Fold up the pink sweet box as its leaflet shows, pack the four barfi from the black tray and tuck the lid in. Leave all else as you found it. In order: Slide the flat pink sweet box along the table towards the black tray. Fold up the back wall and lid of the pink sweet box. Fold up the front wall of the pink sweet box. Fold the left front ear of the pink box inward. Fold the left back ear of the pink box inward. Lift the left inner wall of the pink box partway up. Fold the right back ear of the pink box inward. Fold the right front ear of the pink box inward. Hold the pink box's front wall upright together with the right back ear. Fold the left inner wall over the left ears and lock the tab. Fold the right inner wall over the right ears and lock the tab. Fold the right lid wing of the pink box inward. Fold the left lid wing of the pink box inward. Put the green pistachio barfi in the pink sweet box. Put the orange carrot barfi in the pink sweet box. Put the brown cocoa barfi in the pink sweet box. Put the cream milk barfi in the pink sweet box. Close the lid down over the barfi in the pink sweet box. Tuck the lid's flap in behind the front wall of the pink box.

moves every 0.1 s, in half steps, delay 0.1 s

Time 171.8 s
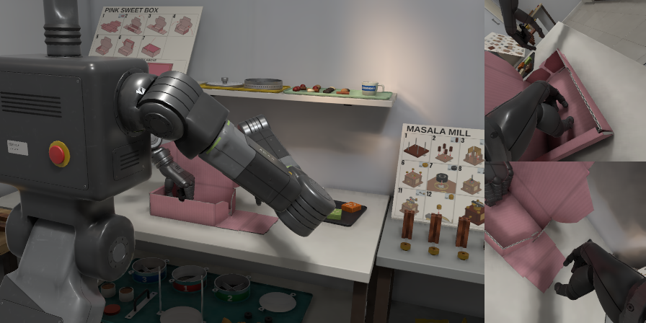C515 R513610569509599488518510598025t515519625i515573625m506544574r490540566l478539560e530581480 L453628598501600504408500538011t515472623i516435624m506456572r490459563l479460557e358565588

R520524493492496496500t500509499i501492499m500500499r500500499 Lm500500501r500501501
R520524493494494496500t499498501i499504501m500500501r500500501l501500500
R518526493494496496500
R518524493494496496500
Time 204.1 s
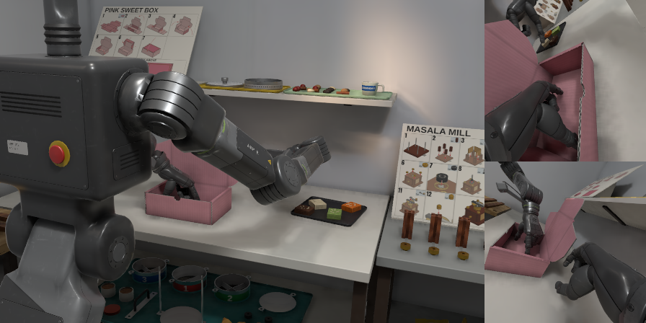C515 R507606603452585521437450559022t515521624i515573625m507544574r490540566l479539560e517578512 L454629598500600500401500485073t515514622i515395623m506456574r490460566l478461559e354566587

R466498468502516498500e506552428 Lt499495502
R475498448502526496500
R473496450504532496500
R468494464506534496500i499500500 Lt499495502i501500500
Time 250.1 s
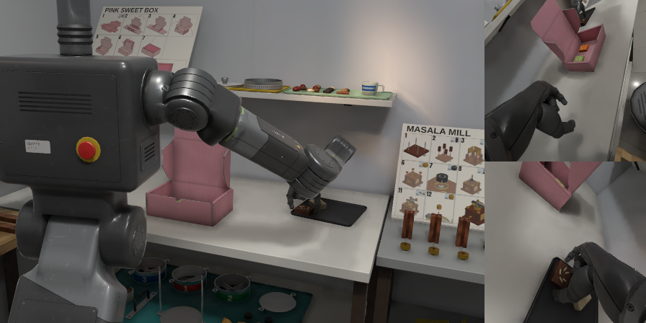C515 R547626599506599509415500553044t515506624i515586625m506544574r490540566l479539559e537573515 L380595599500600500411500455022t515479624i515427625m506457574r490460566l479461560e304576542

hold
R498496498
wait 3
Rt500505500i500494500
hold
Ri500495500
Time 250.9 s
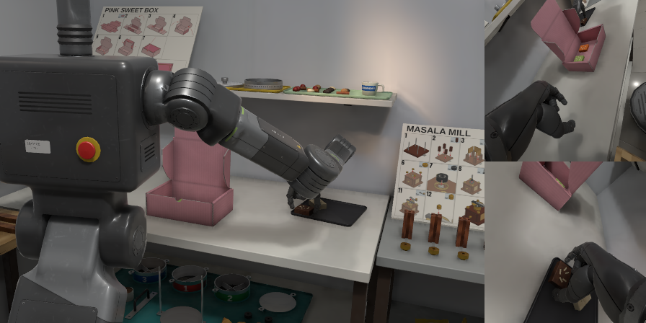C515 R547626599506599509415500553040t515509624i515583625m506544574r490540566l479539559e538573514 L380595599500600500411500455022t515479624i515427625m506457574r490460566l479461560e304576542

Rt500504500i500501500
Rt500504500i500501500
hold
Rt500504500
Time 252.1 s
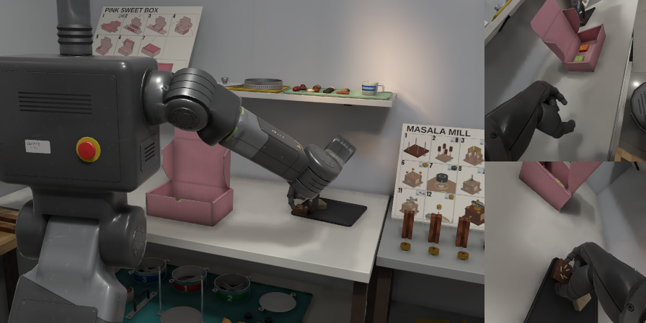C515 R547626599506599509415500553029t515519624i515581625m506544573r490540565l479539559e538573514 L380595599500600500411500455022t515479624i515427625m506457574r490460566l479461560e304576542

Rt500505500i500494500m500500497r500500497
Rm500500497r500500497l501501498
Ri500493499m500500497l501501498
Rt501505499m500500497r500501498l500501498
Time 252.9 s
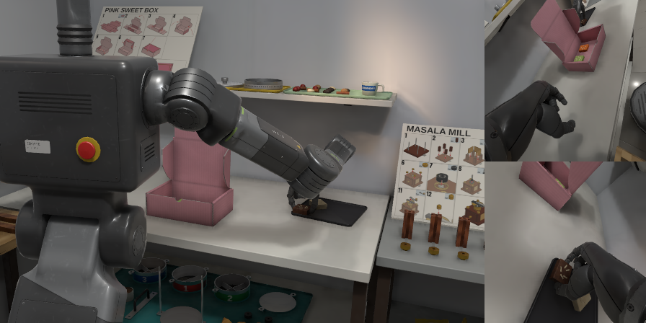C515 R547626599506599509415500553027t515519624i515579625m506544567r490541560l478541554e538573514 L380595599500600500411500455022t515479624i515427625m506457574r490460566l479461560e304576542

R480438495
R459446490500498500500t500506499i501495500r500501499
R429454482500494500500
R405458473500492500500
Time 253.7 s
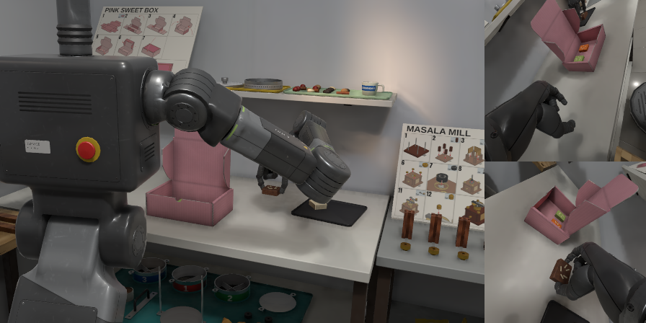C515 R520608590505599510411500546027t515520624i515580625m506544567r490542559l478541554e542572503 L380595598500600500411500455022t515479624i515427625m506457574r490460566l479461560e304576543

R420484431500492500500
R420488431500492502500
R411492445500492502500
R402496466500492502500
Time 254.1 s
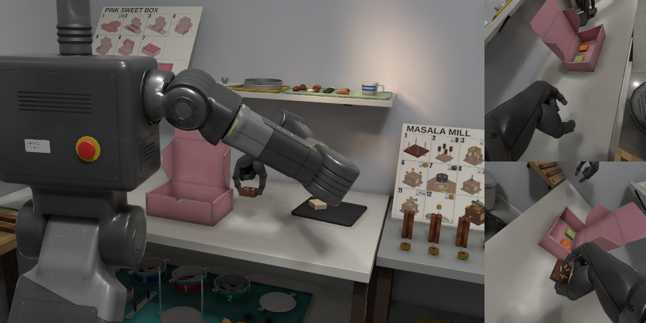C515 R503606577505599509409501541027t515520624i515580625m506544567r490542559l478541554e544570493 L380595598500600500411500455022t515479624i515427625m506457574r490460566l479461560e304575542

R392498492500494502500
R387498514500496502500
R388498532
R395500542
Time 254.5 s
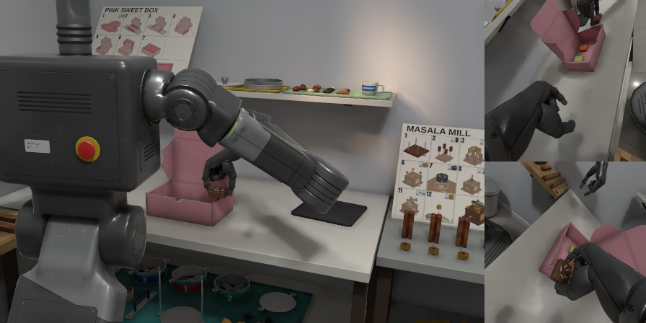C515 R481606576504599510407500537027t515520624i515580625m506544567r490542559l478541554e540576498 L380595598500600500411500455022t515479624i515427625m506457574r490460566l479461560e304575542

R401500548
R407504549
R413510547
R423520544
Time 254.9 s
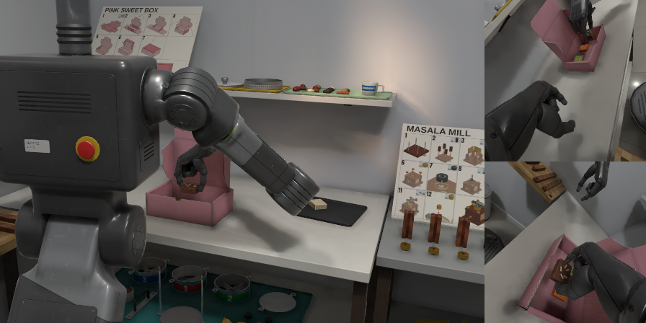C515 R461607586504600509407500537027t515520624i515580625m506544567r490542559l478541554e528584516 L380595599500600500411500455022t515479624i515427625m506457574r490460566l479461560e304575542

R436542540
R452562533
R473574518
R490572505
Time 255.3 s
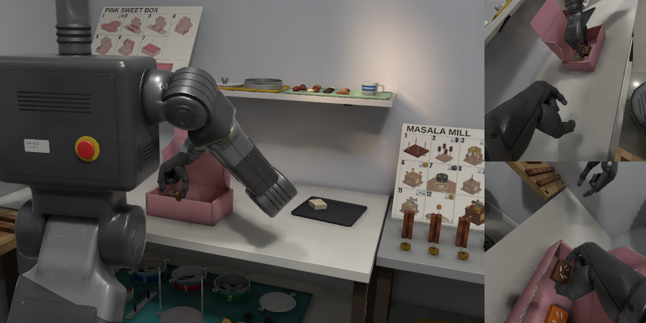C515 R449616594504600509407500537027t515520624i515580625m506544567r490542559l478541554e517589525 L380595599500600500411500455022t515479624i515427625m506457574r490460566l479461560e304575542

R500554498
R502532496
hold
R502504498
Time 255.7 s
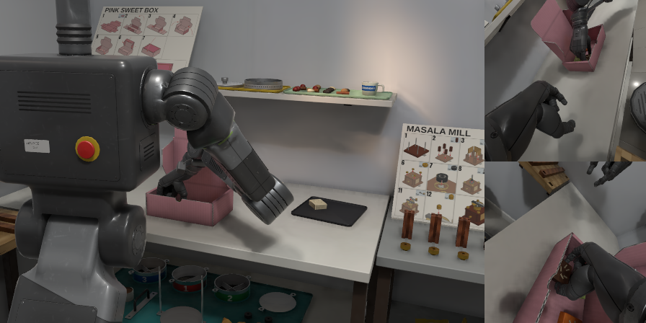C515 R448627594504600509407500537027t515520624i515580625m506544567r490542559l478541554e514593522 L380595599500600500411500455022t515479624i515427625m506457574r490460566l479461560e304575542

Rt499505500i501494500
hold
hold
hold
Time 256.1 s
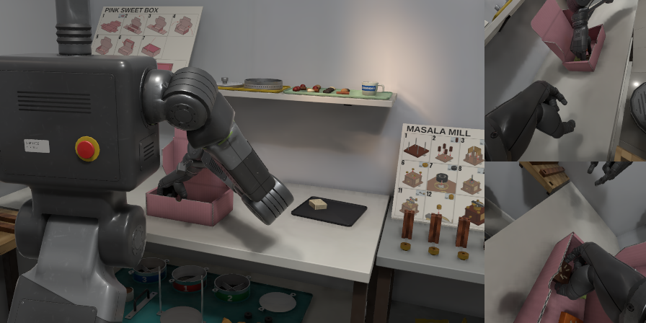C515 R448627594504599509407500538027t515519625i516579626m506544567r490542559l478541554e514593522 L380595599500600500411500455022t515479624i515427625m506457574r490460566l479461560e304575542

hold
R504500500
hold
hold
hold
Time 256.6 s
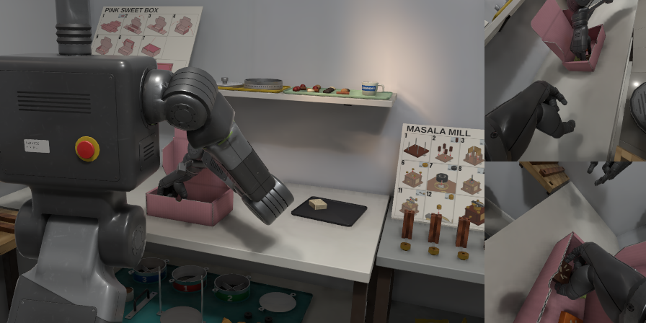C515 R449627594504599509407500538028t515519625i516580626m506544567r490542559l478541554e514593522 L380595599500600500411500455022t515479624i515427625m506457574r490460566l479461560e304575542

Rt500503500i500497500
Rt501500500i500499500
Rt500499500i500501500
R502500498t500498500i500502500
Rt500498500i500502500
Rt500497500i500503500
Rt500489500i500508500m500500503r500500502l500500502
Ri499506500m500500505r500499505l501498503
Ri499502500m500500506
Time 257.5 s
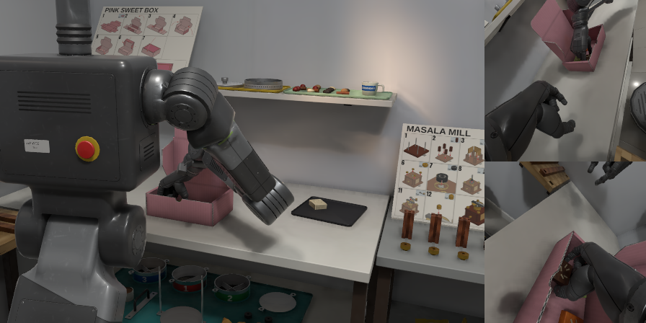C515 R449627594504599509407500538039t515511625i516587626m506544568r490542560l478541555e514593521 L380595599500600500411500455022t515479624i515427625m506457574r490460566l479461560e304575542

Rr500498503l501499503
R500490500m500500503r500500502l500500502
R500474500r500500502
R506448496l500500501e505492510
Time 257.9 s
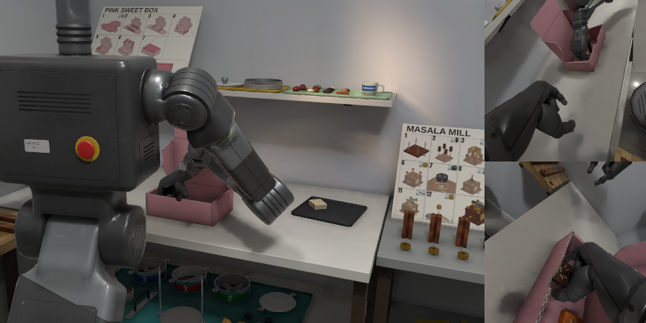C515 R449626594504599509407500538044t515506625i515587626m506544574r490540565l479539558e515593522 L380595599500600500411500455022t515479624i515427625m506457574r490460566l479461560e304575542

R515418491l500500501
R533410476
R560422459
R585450447
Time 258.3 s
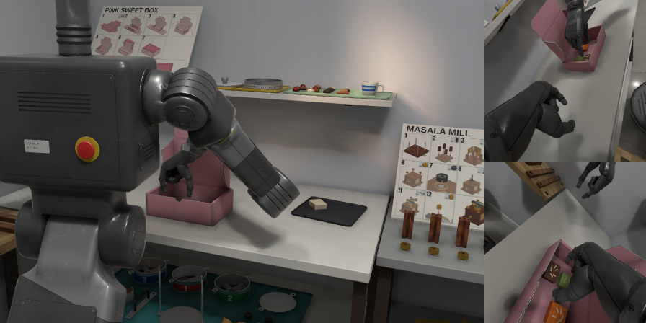C515 R453611591504599510407500538044t515506625i515587626m506544574r490541566l479539559e518589523 L380595599500600500411500455022t515479624i515427625m506457574r490460566l479461560e304575542

R597476443
R603490444
R605496446
R609498454498502500500
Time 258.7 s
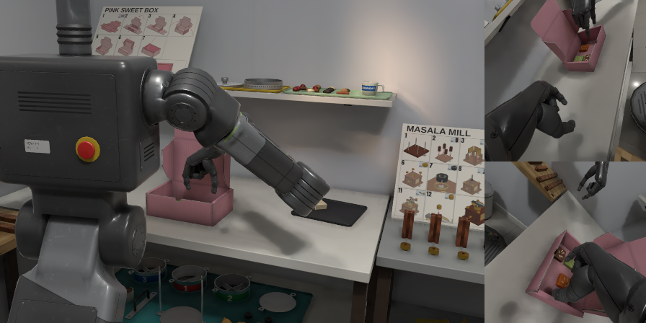C515 R473606580504599510407500538044t515506625i515587626m506544574r490541566l479539559e533582510 L380595598500600500411500455022t515479624i515427625m506457574r490460566l479461560e304575542

R614500468498508500500e549448419
R615500488500516498500e538452432
R614500506500524498500e527460451
R607502528500530500500e515474477
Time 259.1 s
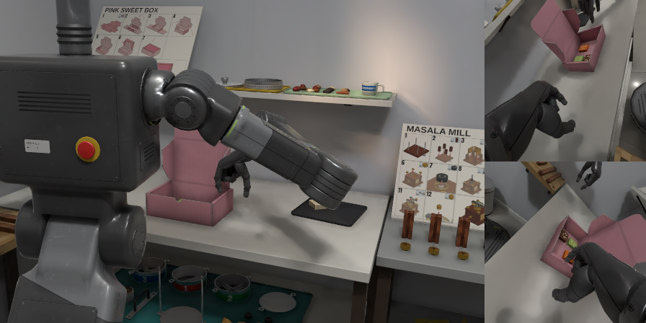C515 R496606574505599510410500544044t515506625i515587626m506544574r490541566l479539559e543572493 L380595598500600500411500455022t515479624i515427625m506457574r490460566l479461560e304575542

R597506550498534500500
R592510565500536500500
R590512573500538498500
R588516569500538498500
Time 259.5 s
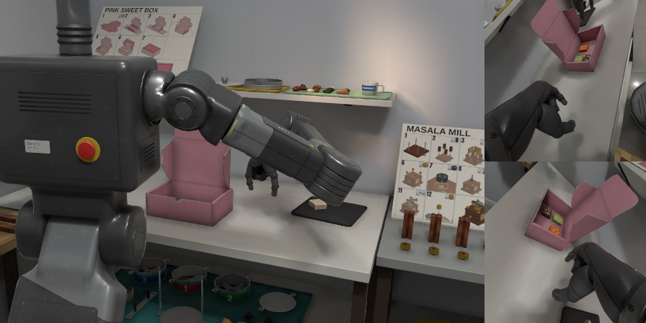C515 R516607585506600508424499565044t515506625i515587626m506544574r490541566l479539559e545569492 L380595598500600500411500455022t515479624i515427625m506457574r490460566l479461560e304575542

R587518563500536498500
R587520561500536498500
R587520559500536498500
R585522557500536498500
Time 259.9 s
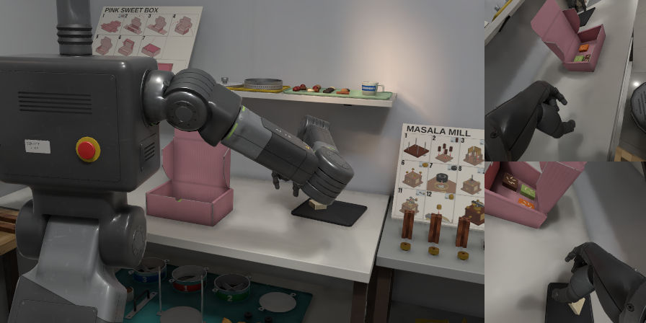C515 R535611598508600505443500582044t515506625i515587626m506544574r490541566l479539559e543572500 L380595598500600500411500455022t515479624i515427625m506457574r490460566l479461560e304575542

R583526557502534498500
R583528555502534498500
R585532553500534498500
R564524540500528498500
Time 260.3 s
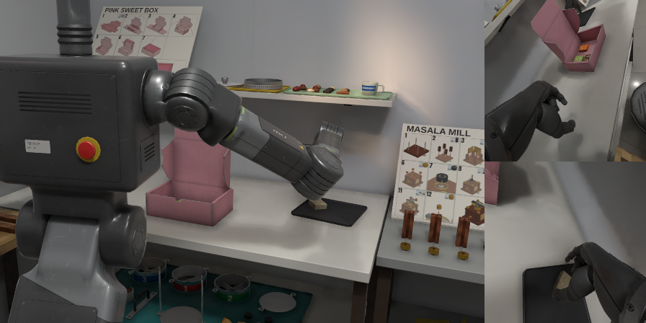C515 R553617609509600503465500593044t515506625i515587626m506544574r490541566l479539559e539573510 L380595599500600500411500455022t515479624i515427625m506457574r490460566l479461560e304575542

R531512522
R506500506
hold
hold
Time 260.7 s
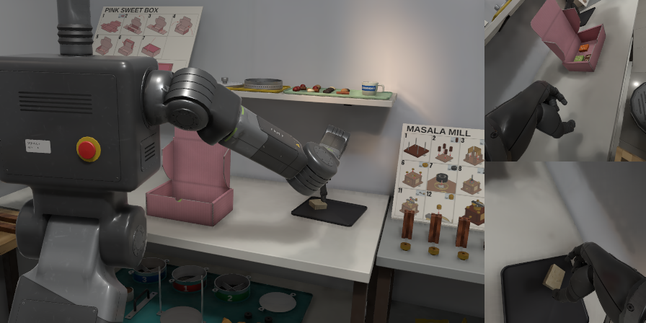C515 R559620613510600502473500596044t515506625i515587626m506544574r490541566l479539559e537573517 L380595599500600500411500455022t515479624i515427625m506457574r490460566l479461560e304575542

hold
hold
R498498500
R496498500
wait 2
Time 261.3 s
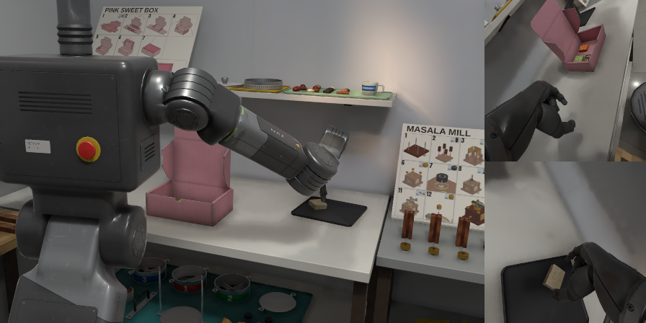C515 R559620613510599503473500596044t515506625i515587626m506544574r490541566l479539559e537573517 L380595599500600500411500455022t515479624i515427625m506457574r490460566l479461560e304575542

hold
R500510498
R500526498
R500534496
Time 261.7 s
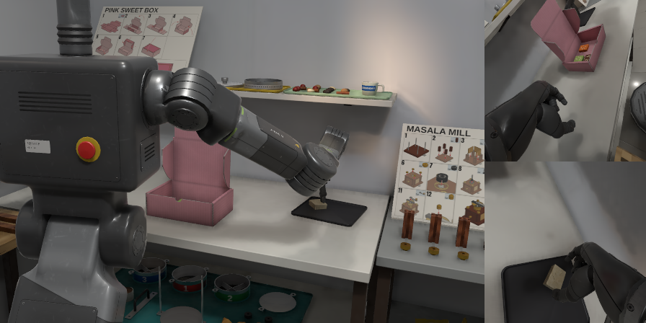C515 R559621613510599502473500596044t515506625i515587626m506544574r490541566l479539559e537573517 L380595599500600500411500455022t515479624i515427625m506457574r490460566l479461560e304575542

R500532496
R502518498
hold
hold
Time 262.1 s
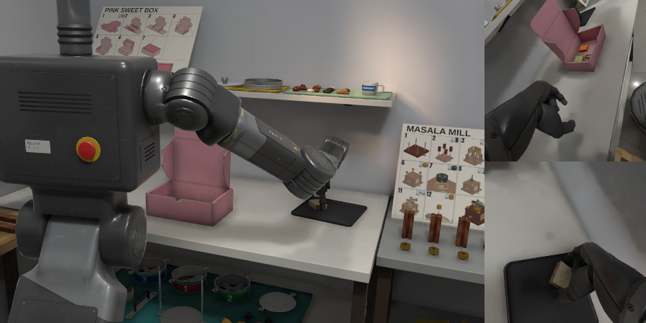C515 R559627613510599503473500596044t515506625i515587626m506544574r490541566l479539559e535575517 L380595599500600500411500455022t515479624i515427625m506457574r490460566l479461560e304575542

R498498498
hold
Ri501499500
Rt500503500i500497500
hold
Ri500496500
Rt500502500
Rt500502500i500496500
Rt500502500i500496500
Rt500503500i500496500
Ri500496500
Rt500503500i500495500
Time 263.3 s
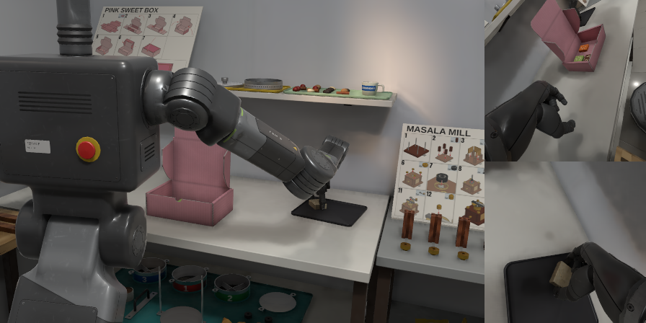C515 R559627612510599503473500596037t515511625i514581626m506544574r490541566l479539559e535575517 L380595599500600500411500455022t515479624i515427625m506457574r490460566l479461560e304575542

Rt501503500i501495500
Rt501503500i501494500
Rt500504500i500494500
Rt500500499i500498500
Rt500505499i501495499m500500498r500500499l500500499
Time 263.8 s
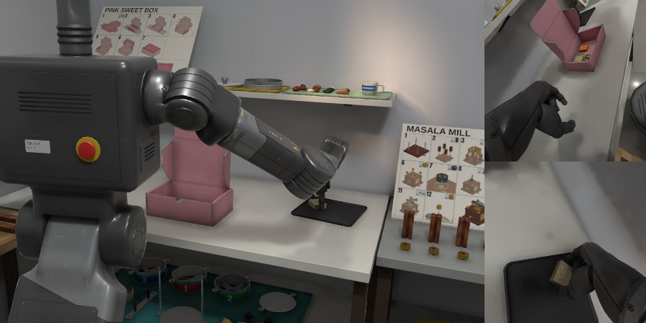C515 R559627612510599503473500596031t515514625i515577626m506544574r490541566l479539559e535575517 L380595599500600500411500455022t515479624i515427625m506457574r490460566l479461560e304575542

Ri501494499m500500497r500500497l501500497
Rt500507500i501493499m500500497
Rm500500497r500500497l501501497
Rm500500497r500500497
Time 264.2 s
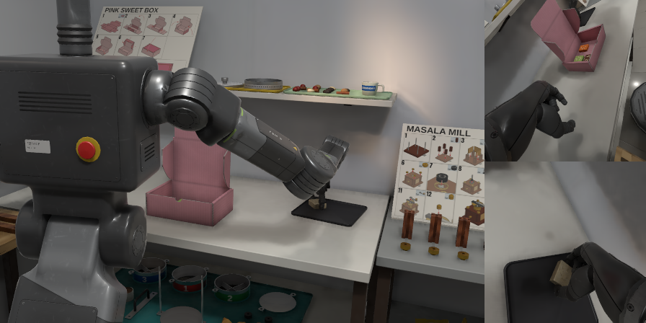C515 R559627612510599503473500596030t515515624i515576625m506544571r490541563l479539557e535575517 L380595599500600500411500455022t515479624i515427625m506457574r490460566l479461560e304575542

Rm500500497l500501498
R500494500m500500497r500501498
R500472500
R498448498500498500500
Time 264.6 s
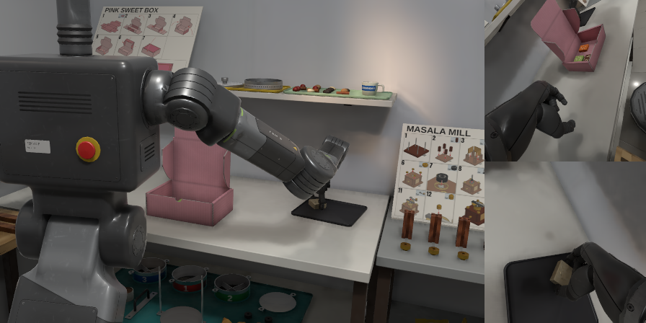C515 R559627612510599503473500596029t515516625i515576625m506544568r490541560l479540554e535575517 L380595599500600500411500455022t515479624i515427625m506457574r490460566l479461560e304575542

R490442493500496500500
R481454489500492500500
R463466478500486500500
R448470467500480500500
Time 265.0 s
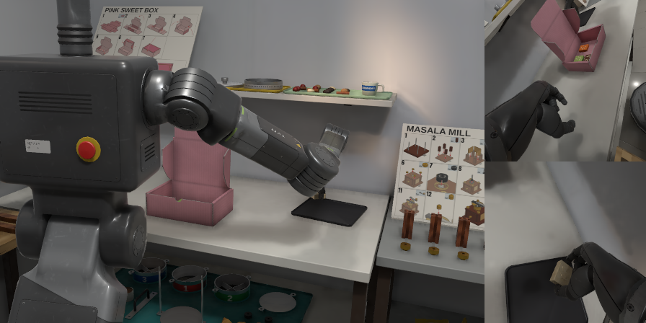C515 R557618612510599503470500596029t515516625i515575625m506544567r490541560l479540554e538572515 L380595599500600500411500455022t515479624i515427625m506457574r490460566l479461560e304575542

R428474456500472500500
R419474449500468500500
R411478443500466502500
R405480441500464502500
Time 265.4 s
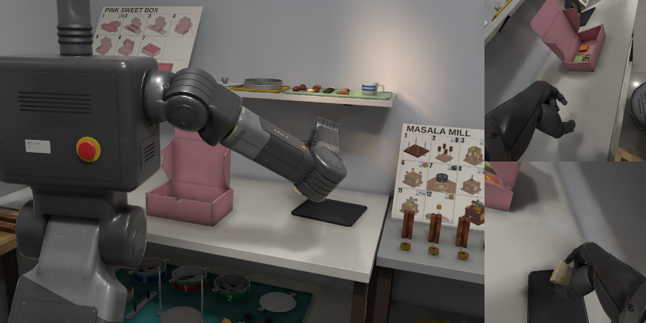C515 R545612604510599505454500589029t515516625i515575625m506544567r490541560l479540554e541572506 L380595599500600500411500455022t515479624i515427625m506457574r490460566l479461560e304575542

R405484441498462502500
R407482441498462500500
R411482437500464500500
R412484435500464502500
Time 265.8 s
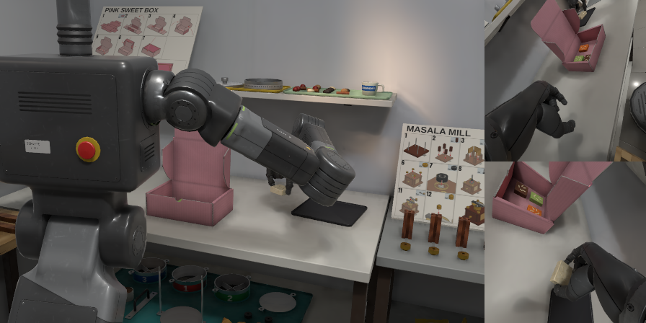C515 R526609592509599507433501574029t515516625i515575625m506544567r490541560l479540554e543571497 L380595598500600500411500455022t515479624i515427625m506457574r490460566l479461560e304575542

R412486433500464502500
R411488437500464502500
R409490449498468502500
R404494466498470502500
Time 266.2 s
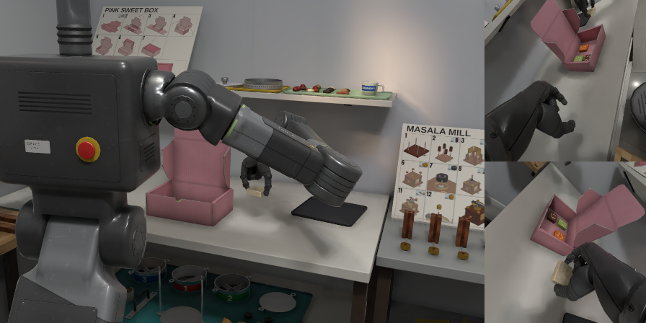C515 R508606579507599509416500555029t515516625i515575625m506544567r490541560l479540554e545569490 L380595598500600500411500455022t515479624i515427625m506457574r490460566l479461560e304575542

R397498486500474500500t501506499i500494499r499500499l500500499
R394500504500480500500
R394500524500488502500
R398500540
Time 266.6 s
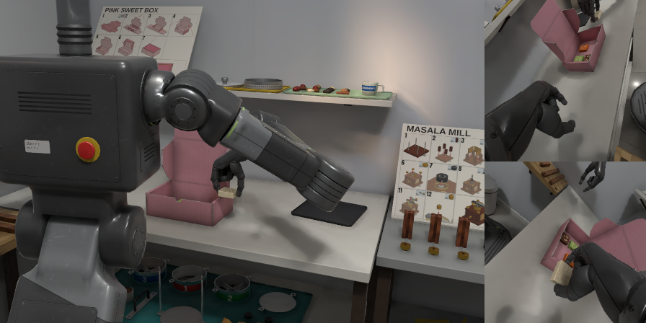C515 R487606575505599510408501539029t515516624i515575625m506544567r490541559l479540554e541575497 L380595598500600500411500455022t515479624i515427625m506457574r490460566l479461560e304575542

R413508547
R437520545
R462550536500500500500
R483576523
